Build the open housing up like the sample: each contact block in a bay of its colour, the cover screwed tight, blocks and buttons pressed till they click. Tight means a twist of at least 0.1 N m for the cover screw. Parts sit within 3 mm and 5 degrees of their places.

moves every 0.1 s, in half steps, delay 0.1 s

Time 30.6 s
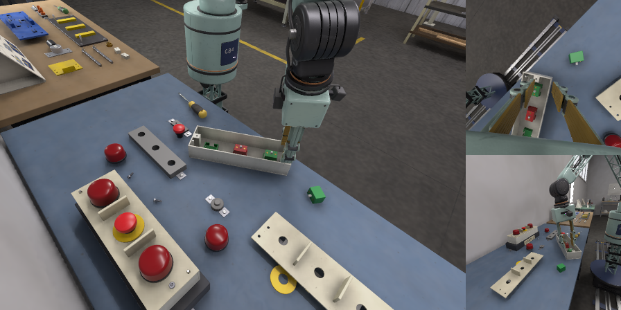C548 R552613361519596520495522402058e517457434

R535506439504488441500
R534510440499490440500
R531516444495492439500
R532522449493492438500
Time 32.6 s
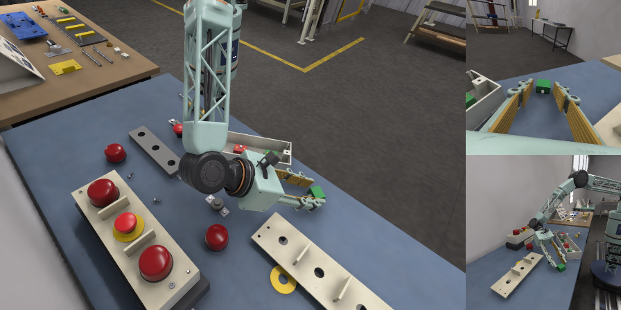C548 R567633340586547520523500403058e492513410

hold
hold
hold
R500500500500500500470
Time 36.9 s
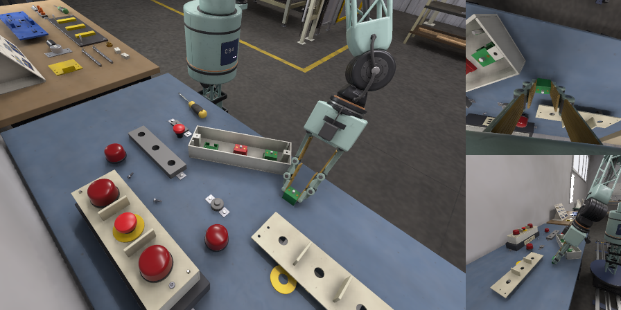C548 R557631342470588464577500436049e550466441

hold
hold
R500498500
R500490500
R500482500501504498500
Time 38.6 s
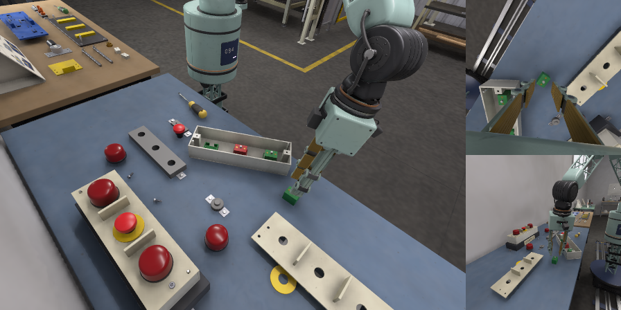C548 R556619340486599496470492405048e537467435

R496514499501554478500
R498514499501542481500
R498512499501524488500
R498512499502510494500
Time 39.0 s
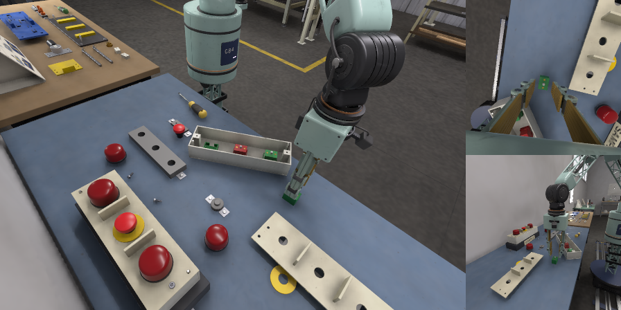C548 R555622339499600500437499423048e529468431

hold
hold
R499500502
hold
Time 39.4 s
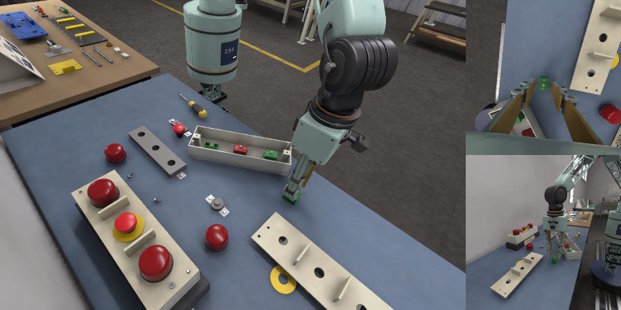C548 R555623339500600500436500424048e528469431

hold
R500502500
R500510500
R500520497500498500500
R500526497
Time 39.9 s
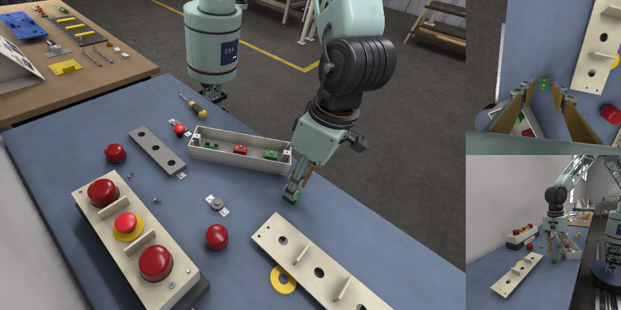C548 R555625339500600500436500423048e528470430

R500528500
R500524500
R500516500
hold
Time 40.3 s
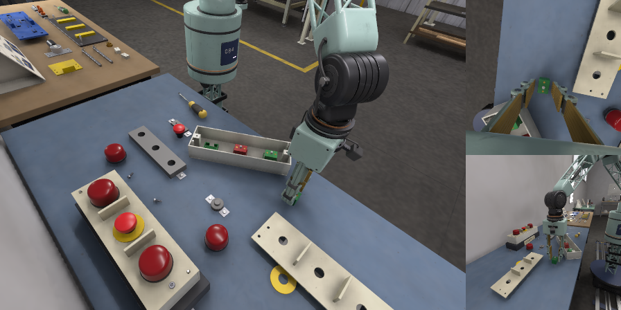C548 R555630339500600501436500423048e529473429

R500500500
hold
R500500500500500500470
R500500500
hold
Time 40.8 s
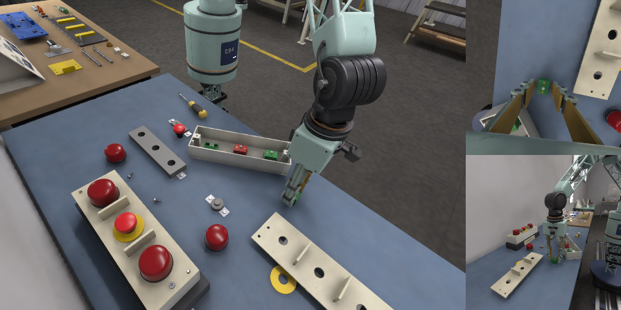C548 R555630339500600500436500423048e529473429

hold
hold
hold
hold
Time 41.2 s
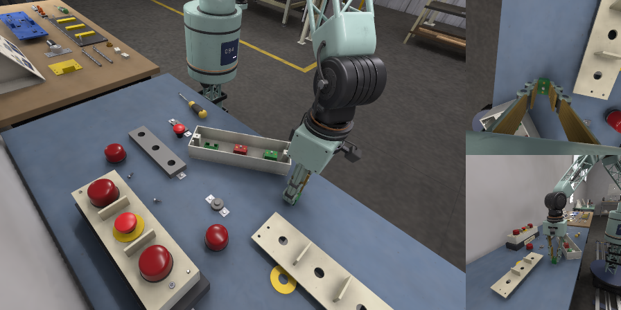C548 R555630339500600500436500423029e529473429

hold
R500486500
R495468504500496500500
R478440516500490500500
R459426529500486500500
R434426546502482501500
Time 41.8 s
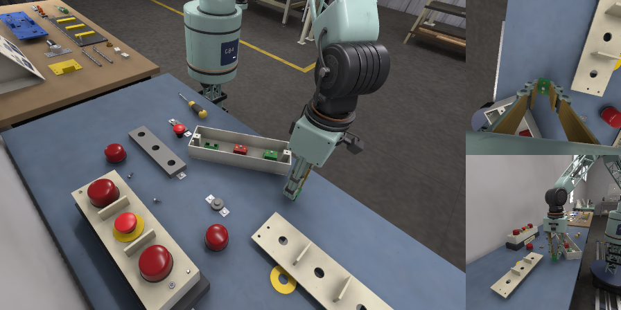C548 R552622341500600499440499420029e525462434

R414442561504480501500
R403462568504480501500
R398474572504480501500
R400488573505480504500
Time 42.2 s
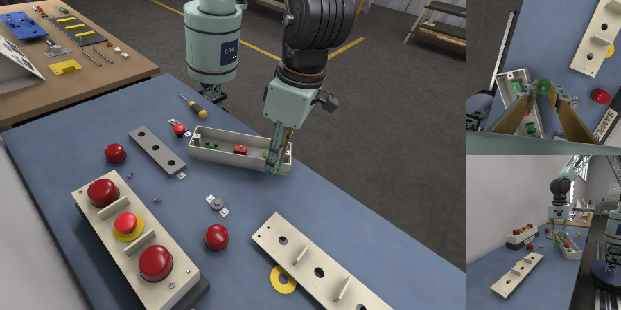C548 R533610355501600498453498412029e513444443

R397498573505480504500
R398506572505482504500
R399516570505482504500
R403532568505480504500
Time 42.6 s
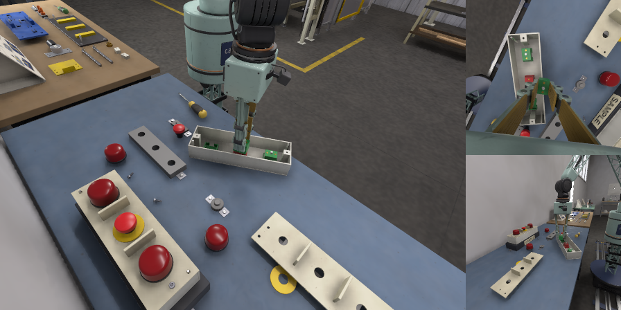C548 R514610369501600498465498406029e503436448

R410546563505478504500
R434558546503480502500
R463560527503484502500
R485544511
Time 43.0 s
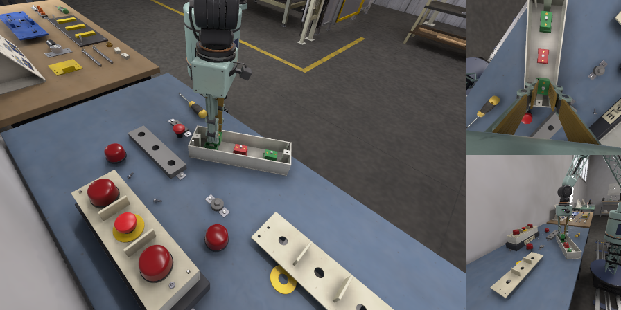C548 R495620382501600499481499402029e491437446

R495522504
R500506500
hold
hold
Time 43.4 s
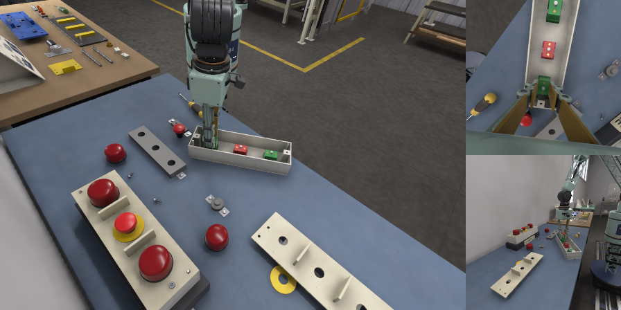C548 R494625383500600500483500401029e492439444

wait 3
R498502499
hold
R500504500499498502500
R500506500
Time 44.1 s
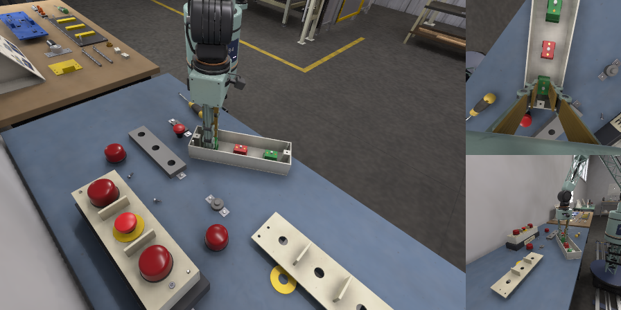C548 R494625383500600500483500401029e492440444

R500510500
R499512502
R499516502
R500520500
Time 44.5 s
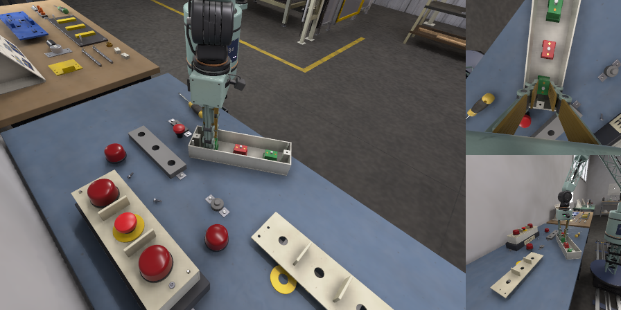C548 R494626383500600499484499401029e492440444

R500524500
R500528500
R500532500
R500536500
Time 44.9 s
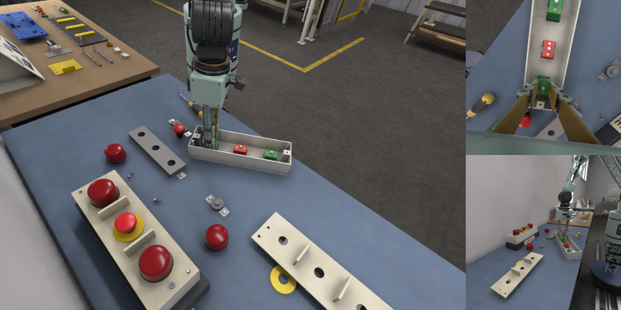C548 R494626383499600499484498401029e492440443

R500502497503500500500
R500500497
hold
hold
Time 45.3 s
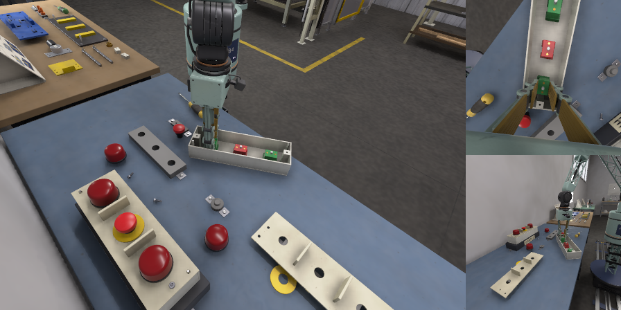C548 R494627383499600500484500401029e492440443

hold
hold
R500498503502502501500
R500496503
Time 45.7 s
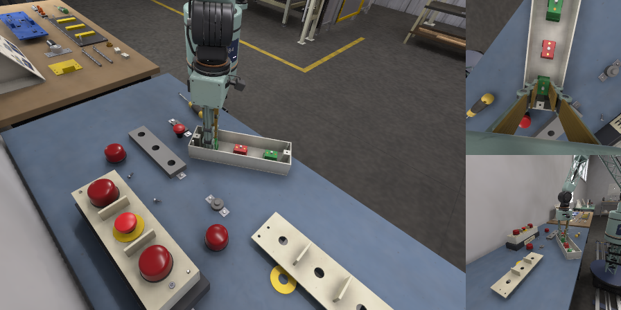C548 R494627383499600499484499401029e492440443

R500494503503500500500
R502494501
R500494500
hold
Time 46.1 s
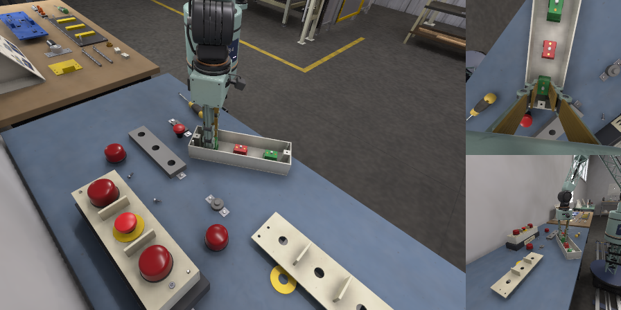C548 R494626384499600501483501401029e492440444

hold
hold
hold
R501500498503500500500
R500500497504500501500
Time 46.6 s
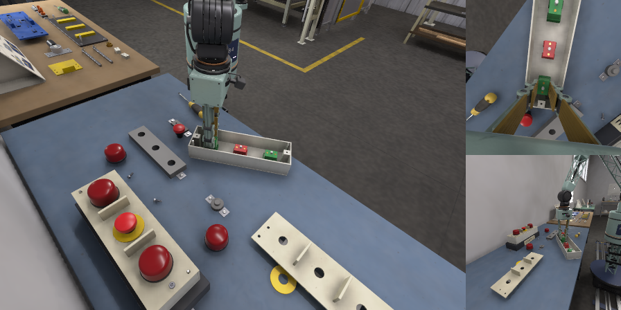C548 R494625384500600501483501401029e492439444

R500502497507500500500
R498504499508500499500
R498508499
R500510500
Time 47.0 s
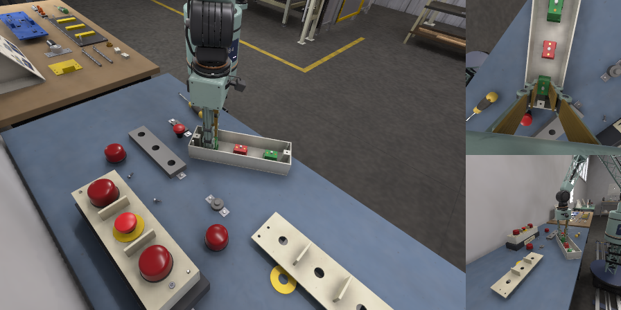C548 R494626383500600506483505402029e492442442

R500510500
R500510500
R500510500
R500510500
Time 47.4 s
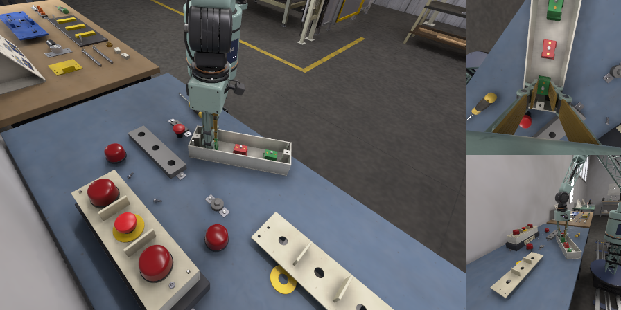C548 R494628383500600506483506402029e491444440

R500510500
R500512500
R500514500
R500516500
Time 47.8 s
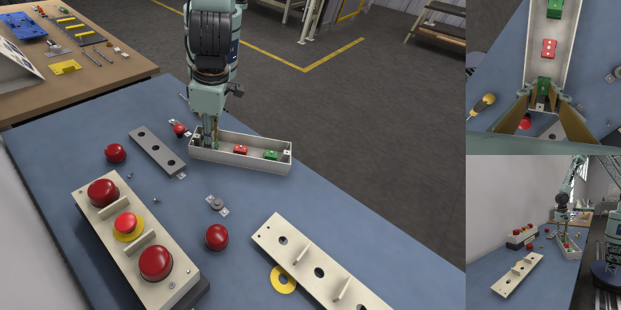C548 R494629383500600506483506402029e492444440

R500520500
hold
R500520500
hold
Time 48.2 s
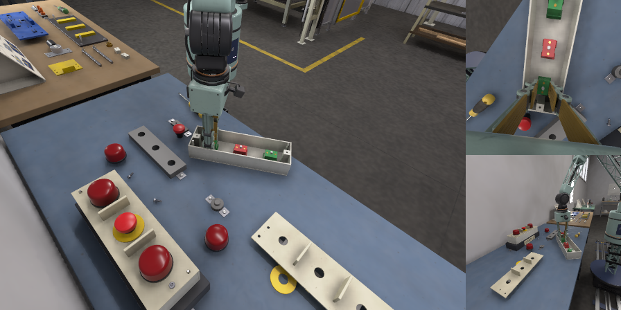C548 R494629383500600506483506402029e492445440

hold
R499510502
R500502503502500501510
R500500503
hold
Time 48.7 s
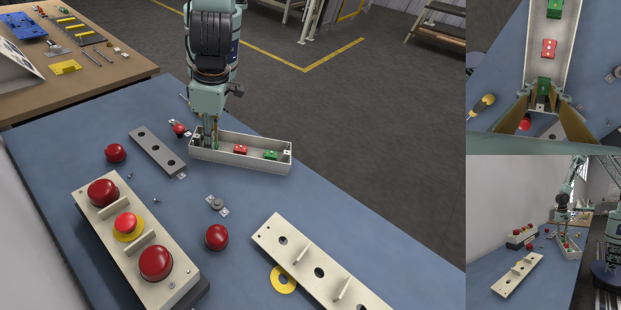C548 R494629383500600506483506402031e492444440

hold
R500498500
R500494500
R500488500
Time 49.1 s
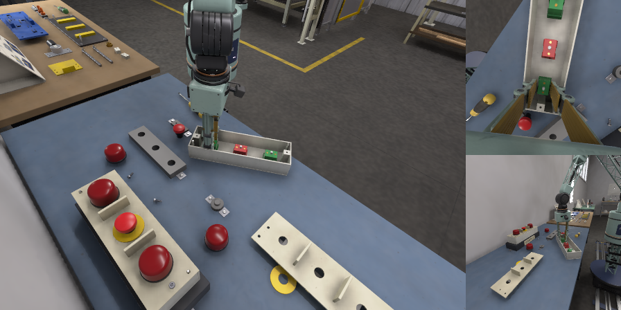C548 R494629383499600506483506402039e492444440

R500476500
R500462500
R500450500
R500448500
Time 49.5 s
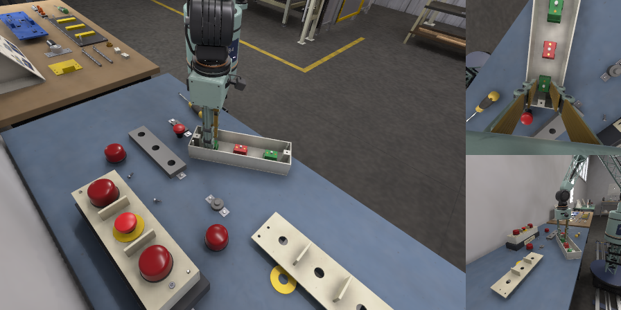C548 R494623383499600506483506402039e492441443

R500458500
R500470500
R500486497
hold
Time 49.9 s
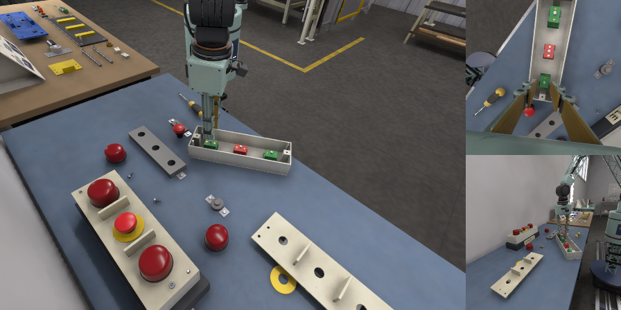C548 R494614383499600506483506402039e492435448

hold
hold
hold
R500500500 B504500500
B512500500
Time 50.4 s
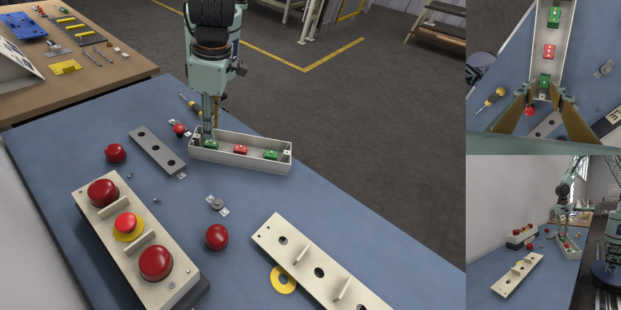C548 R494614383500600506483506402039e492435448

B522500500
B531500500
B539500500
B545500500
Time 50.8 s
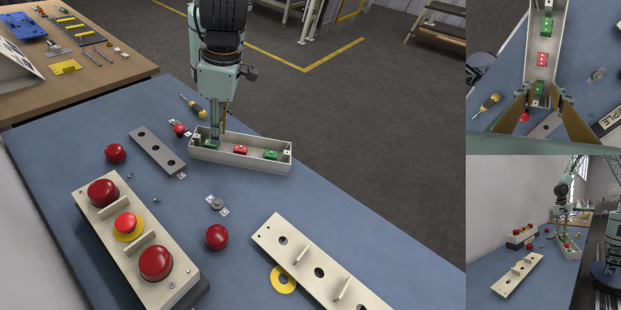C548 R501614376500600506483506402039e498435442

B551500500
B557500500
B561500500
B564500500
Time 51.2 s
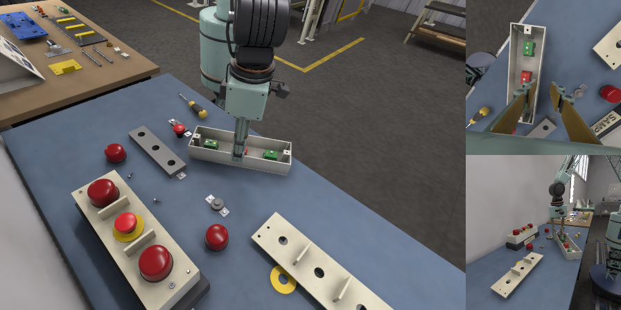C548 R518614360500600506483506402039e513435427

B565500500
B565500500
B564500499
B563500499
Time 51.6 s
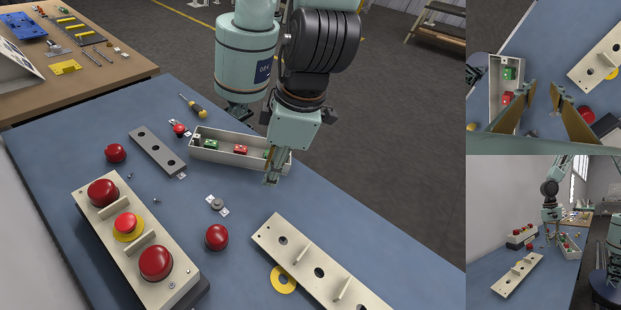C548 R541614338499600506483506402039e539435402

B559500500
B555500500
B549501500
B543501500
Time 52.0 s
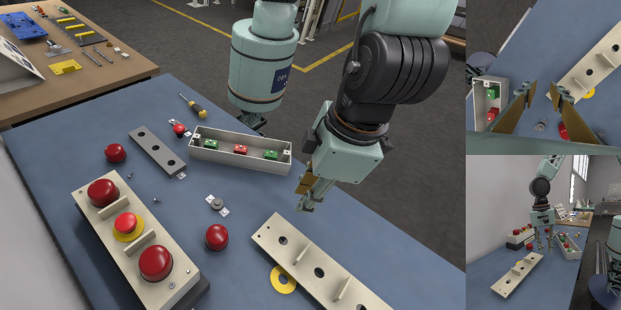C548 R556614323499600507483506402039e552435389

B535499500
B527499500
B519501500
B510501500
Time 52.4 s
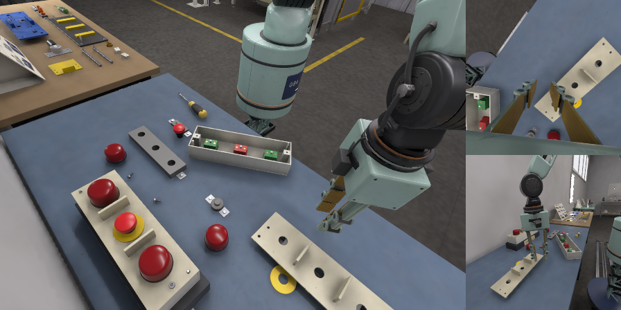C548 R566614313499600507483507402039e564435378

hold
hold
hold
hold
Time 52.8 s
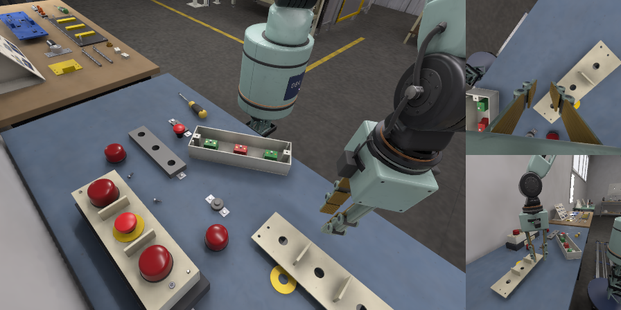C548 R567614312499600506483506402039e566435376

hold
hold
R500496500500490503500
R500492500501478506500
R500486497501460508500
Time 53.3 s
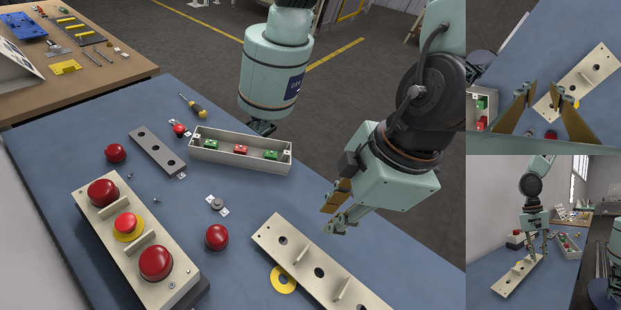C548 R567613312497600506491506401039e567434377

R499482494501444513500
R500482493501436516500
R500484493504432518500
R500488490506432519500
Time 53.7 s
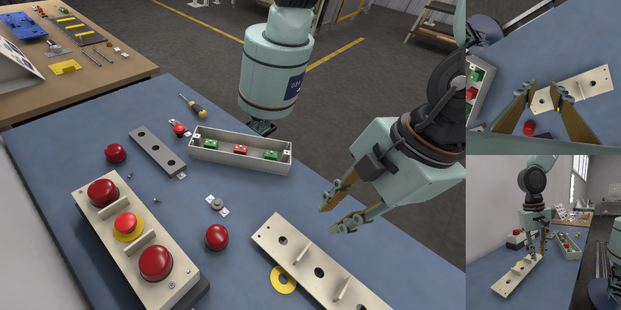C548 R567610310485599504536509407039e573432379

R498488489507432520500
R498488489509432521500
R498490486509432521540
R501492486512432521540
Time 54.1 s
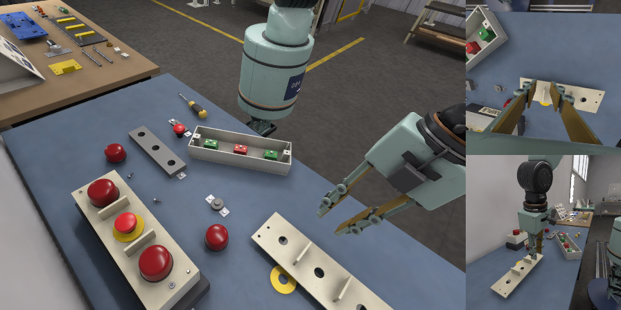C548 R567607308473596500571520433039e578432380

R499494487514434522540
R498498486514434525540
R498498486514434525540
R499498484517436525540
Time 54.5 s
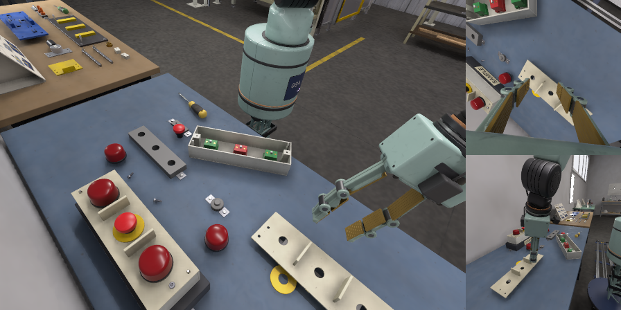C548 R566606305459591491591540485093e587434380

R501498486518436526532
R499500484518436526500
R499500484519436529500
R499502484520438530500
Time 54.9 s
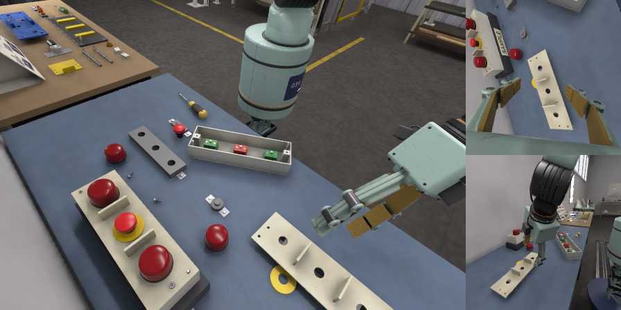C548 R566606302451585483581552528124e591435379

R501504486522438528500
R499506484522440528500
R499508484523440529500
R499510484524442532500
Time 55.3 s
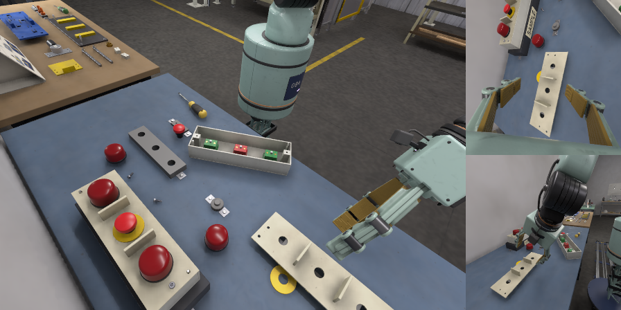C548 R566607298444578473545557569124e596438378

R498508486522442531500
R501510486525442530500
R499514487526442532500
R499518484526444532500
